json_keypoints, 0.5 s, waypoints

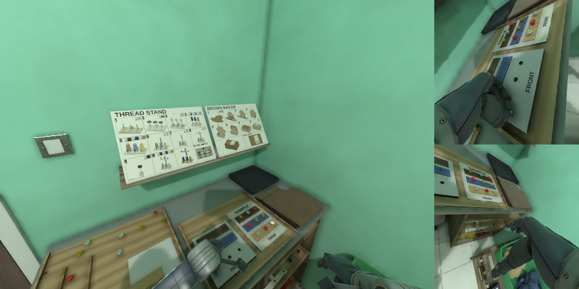R 345 -364 107, 5 -4 -100, 95 -31 6, 96, tips 15 -12 123, 21 106 124, 4 106 125, -13 107 122, -28 104 102. L 491 -50 16, 0 0 -100, -96 30 0, 1, tips 18 -34 106, 19 -56 108, 7 -44 66, -10 -42 58, -22 -41 53. Base. Camera 125 -11 636, 94 -10 -34, -10 -99 0
{"right": {"points": [339.3, -359.0, 226.6, 289.7, -346.0, 103.5, 399.9, -381.7, 110.1], "thumb": [15.0, -12.0, 123.1], "index": [21.1, 105.6, 124.2], "middle": [4.0, 106.3, 125.3], "ring": [-12.5, 106.7, 121.6], "little": [-28.1, 104.4, 102.2]}, "left": {"points": [490.8, -49.8, 136.1, 480.9, -46.8, 16.1, 501.0, -53.0, 16.1], "thumb": [17.6, -34.1, 106.5], "index": [18.6, -56.2, 108.0], "middle": [6.5, -44.0, 66.0], "ring": [-10.3, -41.8, 58.1], "little": [-21.6, -40.7, 52.8]}, "base": [0.0, 0.0, 0.000]}

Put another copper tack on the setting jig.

{"left": {"points": [489.9, -48.3, 136.4, 476.5, -44.1, 16.4, 503.6, -52.5, 16.4], "thumb": [17.6, -30.5, 106.4], "index": [17.6, -63.6, 107.9], "middle": [6.5, -44.0, 72.6], "ring": [-10.2, -39.0, 62.7], "little": [-21.2, -39.5, 57.7]}}
